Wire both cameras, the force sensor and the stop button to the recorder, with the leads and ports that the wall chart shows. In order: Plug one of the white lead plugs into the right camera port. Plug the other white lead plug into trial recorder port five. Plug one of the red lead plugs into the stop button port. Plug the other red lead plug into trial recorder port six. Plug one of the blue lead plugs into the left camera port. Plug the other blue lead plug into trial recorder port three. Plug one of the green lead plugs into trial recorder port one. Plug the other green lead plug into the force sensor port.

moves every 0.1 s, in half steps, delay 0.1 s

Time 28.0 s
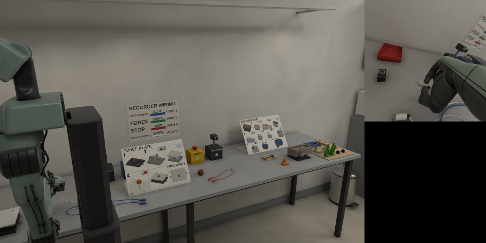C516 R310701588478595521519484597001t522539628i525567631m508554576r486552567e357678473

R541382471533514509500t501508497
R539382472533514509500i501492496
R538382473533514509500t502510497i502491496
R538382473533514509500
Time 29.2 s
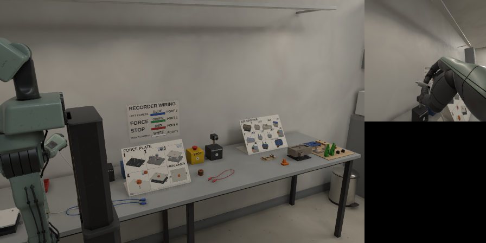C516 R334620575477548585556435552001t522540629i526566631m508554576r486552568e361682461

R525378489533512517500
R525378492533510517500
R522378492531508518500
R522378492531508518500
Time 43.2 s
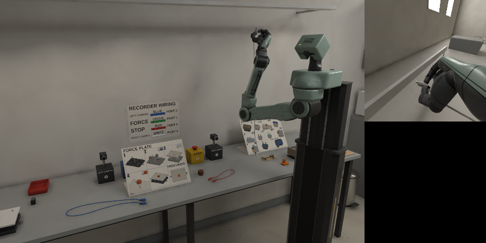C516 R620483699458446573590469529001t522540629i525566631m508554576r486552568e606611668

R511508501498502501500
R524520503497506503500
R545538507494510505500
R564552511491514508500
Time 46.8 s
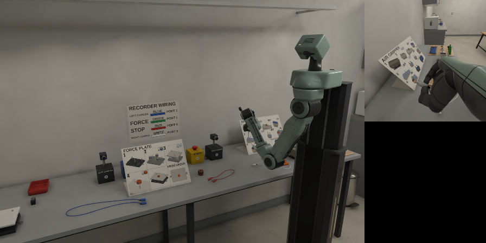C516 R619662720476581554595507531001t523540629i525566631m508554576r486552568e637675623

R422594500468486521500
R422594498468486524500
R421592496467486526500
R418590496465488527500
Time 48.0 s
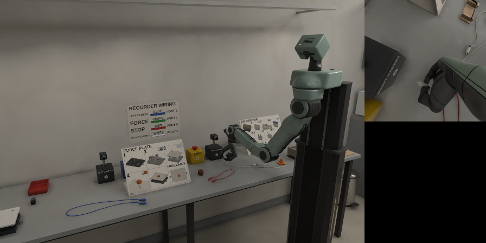C516 R573713714432573493571567521001t523540629i525566631m508554576r486552568e632668633

hold
hold
hold
hold
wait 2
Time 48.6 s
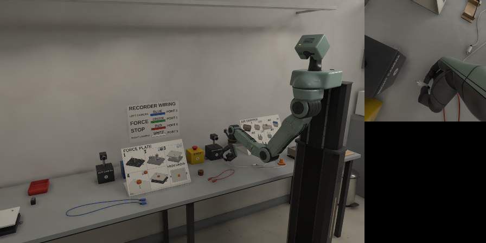C516 R573713714432573493570568521001t523540629i525566631m508554576r486552568e632668633

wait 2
R498500504
R496500511
R491502521500498500500
R489504527
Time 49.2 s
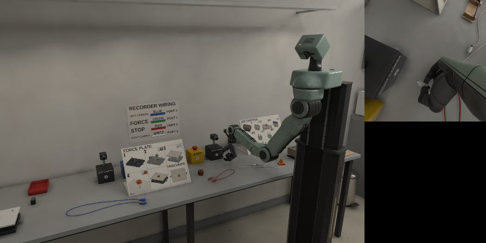C516 R572713715432573493570568522001t523540629i525566631m508554576r486552568e632668634

R487504534500498500500
R485504538503498500500
R486504536503498500500
R489504530500498500500
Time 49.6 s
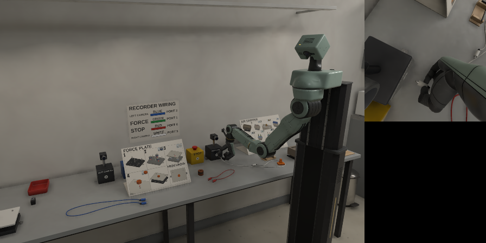C516 R569714722431572492569568523001t523540629i525566631m508554576r486552568e629663640

R492502522500498500500
R496502514
R497500505
hold
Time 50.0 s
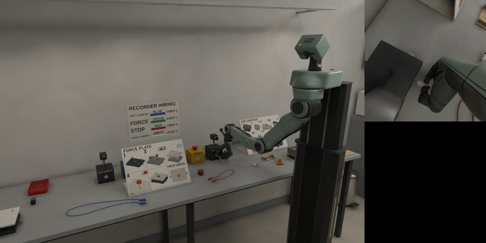C516 R567715727432572491569568524001t523540629i525566631m508554576r486552568e627658645

hold
hold
R500500503
R500500506
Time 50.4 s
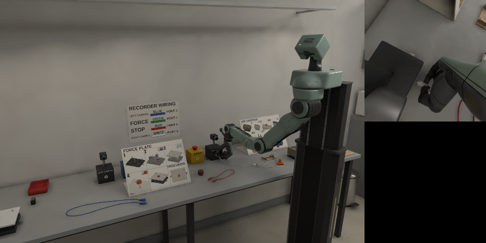C516 R567715728432572491569568524001t523540629i525566631m508554576r486552568e627658645

R498498507
R496498508
hold
Rt501508497i501493496
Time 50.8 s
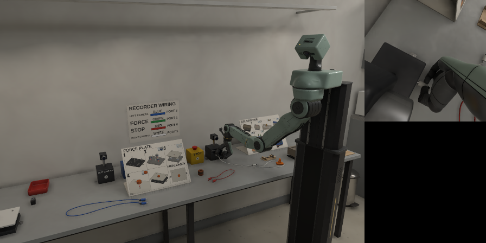C516 R566715729432572491569568524000t523540629i525566631m508554576r486552568e626657647

Rt501508496i501492495
Ri501492496
Rt501506497i501494497
R498500501t502507497i502493496
R498500504t502508497i502492496
R497500505499502498500t502509496i502491495
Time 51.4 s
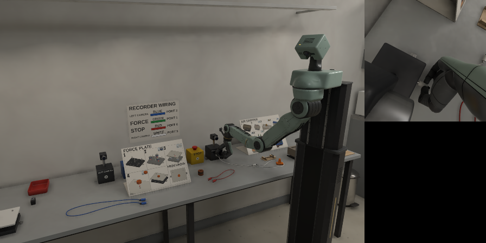C516 R566715729432572491569568524001t523540629i525566631m508554576r486552568e626656647

R495498507497504500500t502511495i501489494
R495496509494506500500t502512494i501488493
R493496514494506500500t503514493i503486492
R492496515494506500500t503516493i503485491
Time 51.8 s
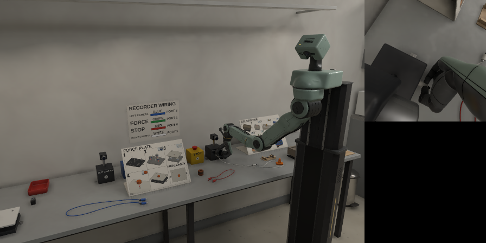C516 R566715730432573491570568521000t522541628i525566631m508554576r486552568e625655649

R492496515494506500500t504517492i504483490
R490496519494508500500
R488496520494506500500
R490496519t504516492i504483489
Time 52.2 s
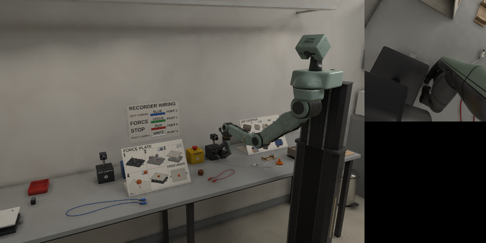C516 R565715731432573492571569514000t521541628i525566631m508554576r486552568e623651652

R488498520500502500500
R488498523
R488498523
R487498522
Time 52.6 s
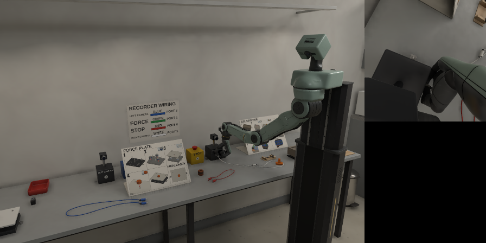C516 R565715732432573492572569511000t517542627i525567631m508554576r486552568e622648654

hold
R498504504500500500500
hold
hold
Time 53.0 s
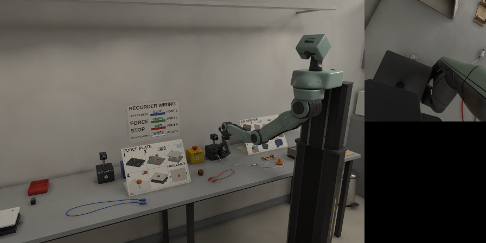C516 R565715733432573492572569511000t517542628i525566631m508554576r486552568e622648654

hold
hold
hold
R498502501
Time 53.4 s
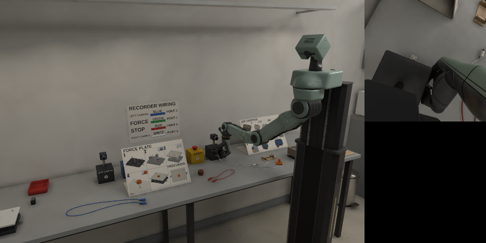C516 R565715733432573492572569511000t517541627i525566631m508554576r486552568e622648654

R499502498
R500502497
R500502494
hold
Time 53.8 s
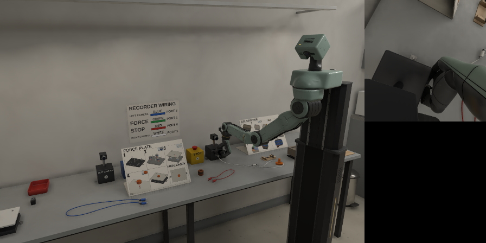C516 R565715733432573492572569512000t518541628i525566631m508554576r486552568e623649653

R502504496
hold
Rt505516492
Rt504513494i503488493
R500502500t501504498i501496498
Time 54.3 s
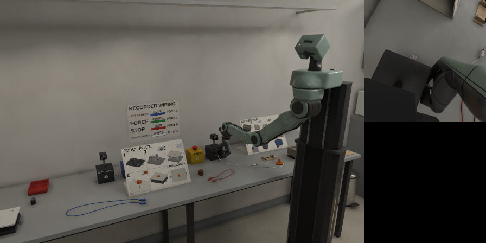C516 R565715732432573492572569512000t518541628i525566631m508554576r486552568e623649653

R497502505t500499500i498500500
R496500508i496501500
Rt501499500i499501500
Rt501499500i499501500
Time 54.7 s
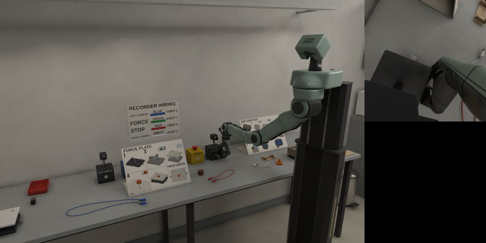C516 R565715733432573491572569511001t517539628i525566631m508554576r486552568e623648654

Rt501497500i499503500
R500498500t502493500i498509499m500499504r500498503
R504494499t504492502i498512499m500499507r500499506
R510490499t503496501i499507500m500500507r500499506
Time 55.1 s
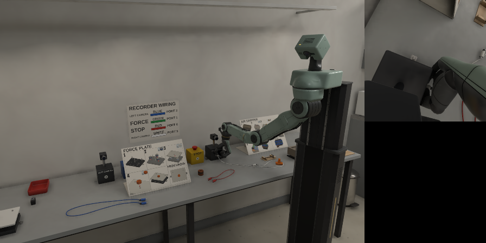C516 R565715733432573492572569511007t518536628i524571631m508553577r486551568e622648654

R516484497t502501500m500500507r500499507
R521482490t501504500i500499500m500500507r500499505
R526482484r500498505
R528482474
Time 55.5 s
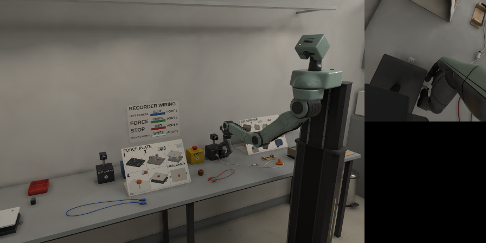C516 R568712732432573492572569511012t522533629i523578631m508553586r487549577e625651652

R530484464m500500501
R531488459t500501500
R527490461
R520492470
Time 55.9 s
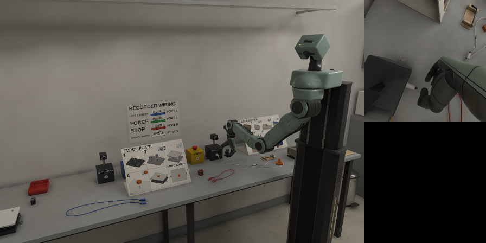C516 R575708725432573492572568511010t522535629i523578630m508553589r487548580e629659645

R512496480
hold
hold
R500500500
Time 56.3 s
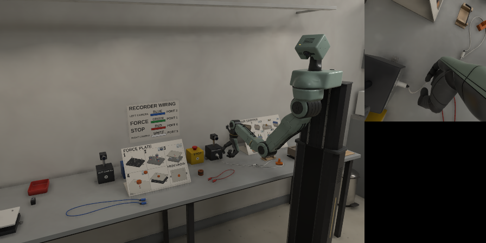C516 R578707720432573492572569511010t522536629i523578630m508552589r487548580e632663641

hold
hold
R500500497502496499500t500496500i499504500
R499500493504492499500t500492500i499507500
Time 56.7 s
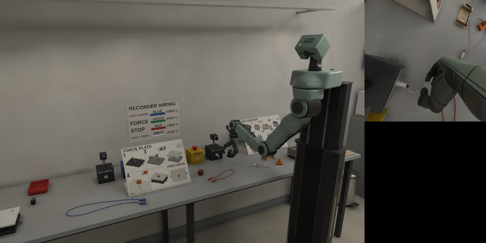C516 R578707720432573491572569512010t522536629i523578630m508552589r487548580e632663642

R497500487507484499500t500490500i499510500
R497500481510478499500t499490502i498510502
R496498477512472498500t497489509i498508507
R495498473514468498500t496489514i498510514
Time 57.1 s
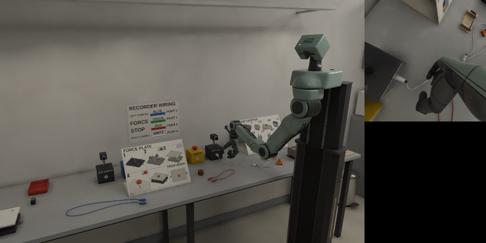C516 R577707717434574487570567526028t521524630i522590632m508553589r487548580e632665639

R494498474514468498500t499491514i499507515
R494500474514466498500t503494510
R494498474516466500500t503498505i500503505
R496498470514468501500
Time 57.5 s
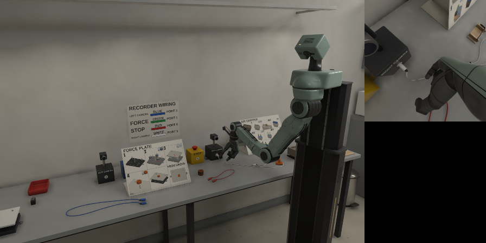C516 R576707710441577478559561553044t521512648i520599649m508553589r487548580e634670631

R494498471514468501500t501499501
R495498473513466500500t501498501
R494498471513466500500t498498500
R492498472514466501500
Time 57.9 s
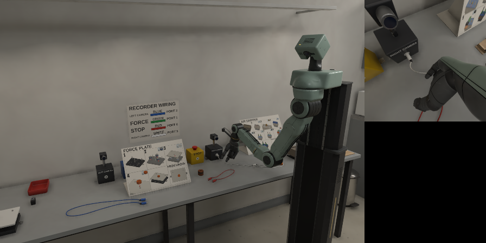C516 R575707704446580473546555570046t522511649i520601650m508553589r487548580e636673626

R494498471514466501500
R496496470514468501500t499500500
R496498470514468501500
R494498471513466500500
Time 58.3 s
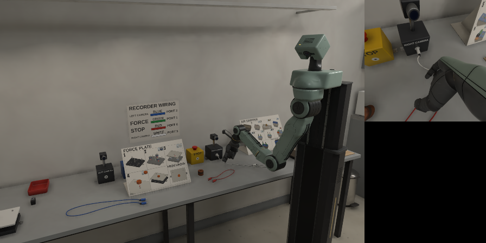C516 R574706698454583469526546585047t520511648i520601650m508553589r487548580e638676620

R494498471513466500500
R494498468514466501500
R494498468513466503500
R496498470511466501500
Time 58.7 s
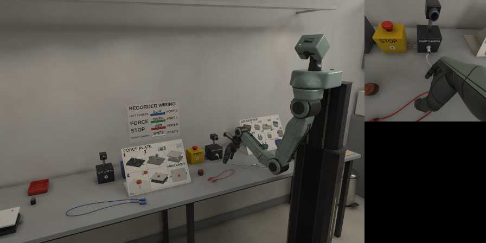C516 R573706691462587467502536593047t519511648i520601650m508553589r487548580e641678614

R494496471513466500500
R494498468513468500500
R494498468513468503500
R494498468513466503500
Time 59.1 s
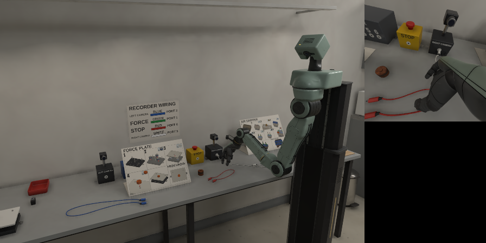C516 R572705683472590467475526593047t519511648i520601650m508553589r487548580e644681608

R494498468511466501500
R494498468511466501500
R494498468511466501500
R494498468511466501500
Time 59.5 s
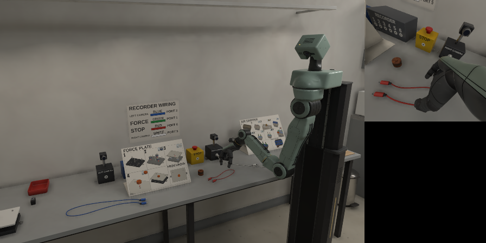C516 R571705677479593469453518587047t519511648i520601650m508553589r487548580e646681605

R496498467511466501500
R496498467511466501500
R496498467511466501500
R494498468511466501500
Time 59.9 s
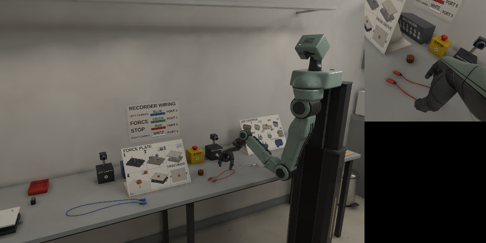C516 R570705670486596474432510573047t519511648i520601650m508553589r487548580e647682602

R496500467510464499500
R496498467510464499500
R496498467510466502500
R496498467510466502500
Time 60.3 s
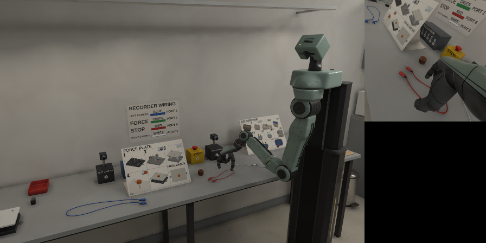C516 R570705663493598480415504552047t519511648i520601650m508553589r487548580e648683600

R496500467510466499500
R494500468510466499500
R497500471508470501500
R498500476507474499500
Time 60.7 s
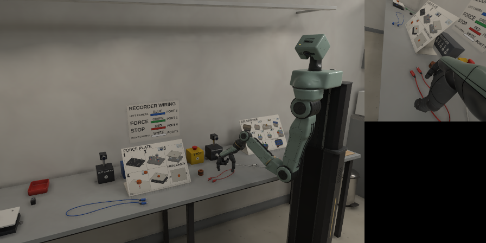C516 R569705656497599487404500527047t519511648i520601650m508553589r487548580e649683598

R499500483504482499500
R499498490503488500500
hold
R499500498
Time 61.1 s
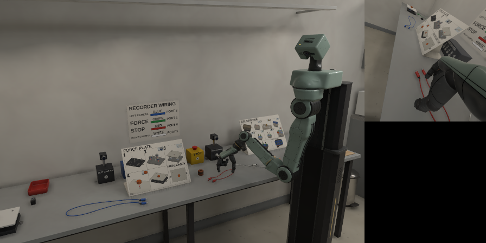C516 R569704653498599490401500517047t519511648i520601650m508553589r487548580e649683598

hold
hold
hold
B501500497
B502500491
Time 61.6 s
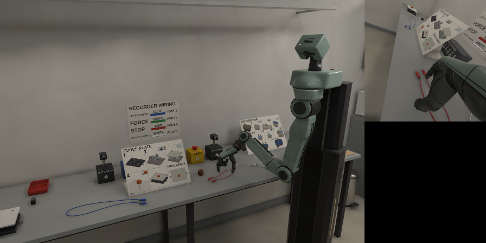C516 R568705653498599490401500517047t519511648i520601650m508553589r487548580e649683598

B503500484
B505500477
R501500502 B507500471
B508500466
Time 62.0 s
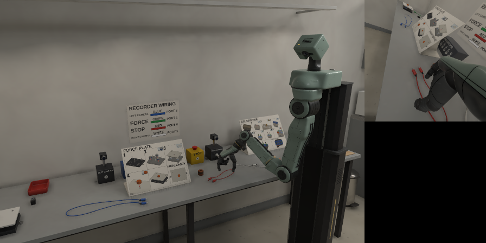C516 R570704658498599490403500522047t519511648i520601650m508553589r487548580e648683598

B508500461
B510500455
B511499450
B512499446
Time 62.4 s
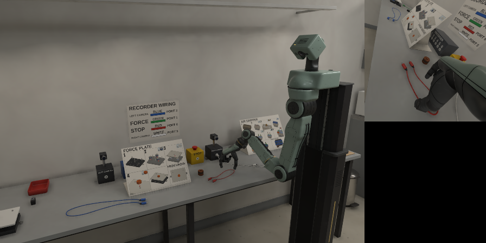C516 R577704671496599490407500537047t519511648i520601650m508553589r487548580e644683600

R500500500 B513499442
B514499439
B514499437
B514499435
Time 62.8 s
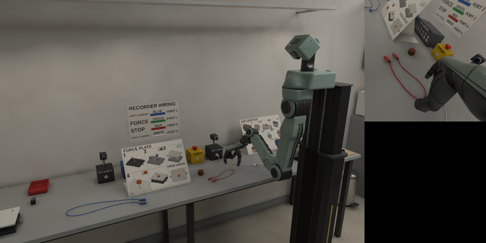C516 R585705683495599491414500551047t519511648i520601650m508553589r487548580e641683602

B515499433
B515499432
B515499432
B515499432
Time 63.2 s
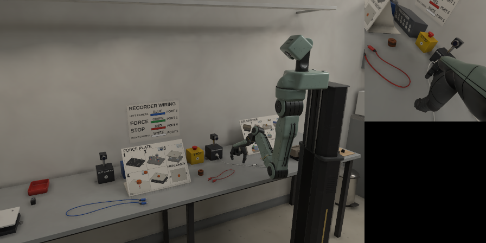C516 R599705696493599492426500568047t519511648i520601650m508553589r487548580e637683605

R501500502 B515499433
B515499435
R500500500 B514499437
B513499441
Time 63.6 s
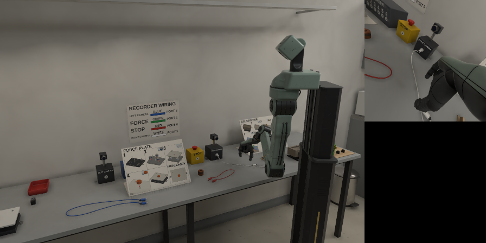C516 R616705707492599494442500581047t519511648i520601650m508553589r487548580e634683610

B512499444
B512499448
B511499451
B510499456
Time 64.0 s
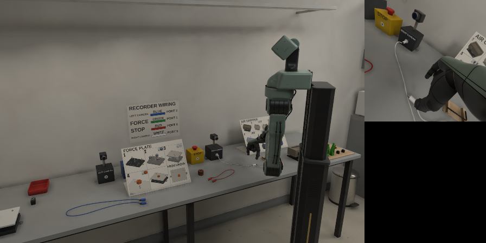C516 R632705713491599495458500591047t519511648i520601650m508553589r487548580e632683615

B508499462
B507499468
R499500498 B506499473
B505499479
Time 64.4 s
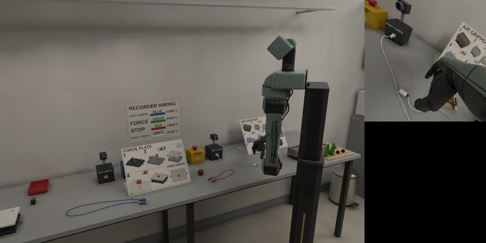C516 R641705715490599496467500594047t519511648i520601650m508553589r487548580e631683617

B503500486
B501500493
R500498500
hold
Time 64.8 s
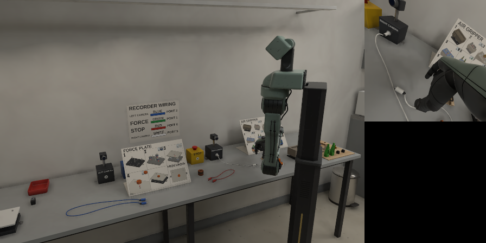C516 R644705715490599497470500595047t519511648i520601650m508553589r487548580e631683618

hold
hold
hold
hold
R500502500
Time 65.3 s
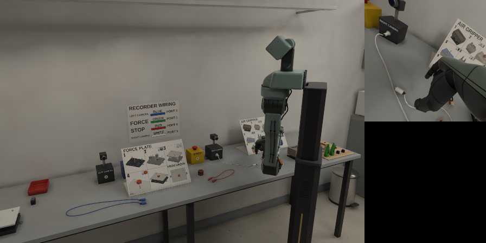C516 R644704715490599497470500595047t519511648i520601650m508553589r487548580e631683618

hold
hold
R501500502
hold
hold
